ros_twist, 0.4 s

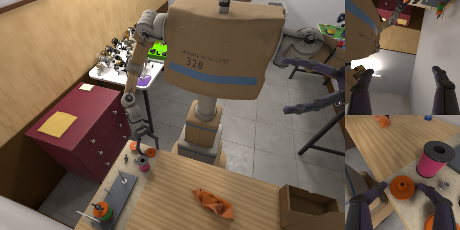R 274 -233 17, 46 55 -69, 77 -64 0, 68, tips 0 -43 146, 0 42 147. L 303 208 622, 1 -98 -21, 98 6 -21, 126, tips 0 75 146, 0 -74 147. Base. Camera 699 65 886, -62 -23 -75, -33 94 -2

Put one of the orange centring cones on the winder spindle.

right_twist: {linear: {x: 0.000, y: 0.001, z: -0.007}, angular: {x: 0.00, y: 0.00, z: 0.00}}
right_gripper: {position: 0.054}
right_thumb: {thumb_x: 0.000, thumb_y: 0.022, thumb_z: 0.000}
right_index: {index_x: 0.000, index_y: -0.024, index_z: 0.000}
left_twist: {linear: {x: 0.000, y: 0.000, z: 0.000}, angular: {x: 0.00, y: 0.00, z: 0.00}}
left_gripper: {position: 0.126}
left_thumb: {thumb_x: 0.000, thumb_y: 0.000, thumb_z: 0.000}
left_index: {index_x: 0.000, index_y: 0.000, index_z: 0.000}
cmd_vel: {linear: {x: 0.000, y: 0.000}, angular: {z: 0.000}}
